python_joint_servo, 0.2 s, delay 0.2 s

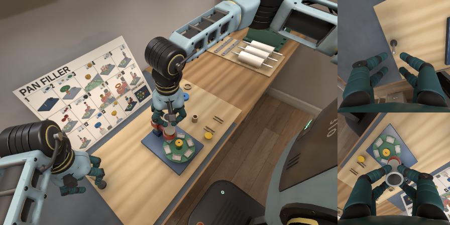R joints 98 9 -97 92 -83 84 -147, 417 45 182, 0 -1 -100, 65 76 0, 10, tips 19 -11 130, 19 15 130, -19 15 130, -19 -14 131. L joints 78 66 -83 101 -95 88 -74, 471 323 138, -1 0 -100, -34 -94 0, 24, tips 19 20 131, 19 -20 131, -19 -21 131, -19 20 131. Torso joints 713. Base. Camera 204 262 608, 43 -43 -79, -74 -67 -3
right.servo_j([1.702, 0.156, -1.698, 1.605, -1.451, 1.466, -2.574])
right.gripper.move(0.010)
right.move_thumb(0.019, -0.011, 0.130)
right.move_index(0.019, 0.015, 0.130)
right.move_middle(-0.019, 0.015, 0.130)
right.move_ring(-0.019, -0.014, 0.131)
left.servo_j([1.370, 1.149, -1.450, 1.771, -1.663, 1.529, -1.297])
left.gripper.move(0.024)
left.move_thumb(0.019, 0.020, 0.131)
left.move_index(0.019, -0.020, 0.131)
left.move_middle(-0.019, -0.021, 0.131)
left.move_ring(-0.019, 0.020, 0.131)
torso.move(0.713)
base.move(0.000, 0.000, 0.000)

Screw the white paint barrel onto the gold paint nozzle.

right.servo_j([1.697, 0.167, -1.707, 1.625, -1.477, 1.441, -2.562])
right.gripper.move(0.000)
right.move_thumb(0.018, 0.000, 0.125)
right.move_index(0.019, -0.008, 0.119)
right.move_middle(-0.018, -0.007, 0.119)
right.move_ring(-0.018, 0.009, 0.119)
left.move_index(0.019, -0.021, 0.131)
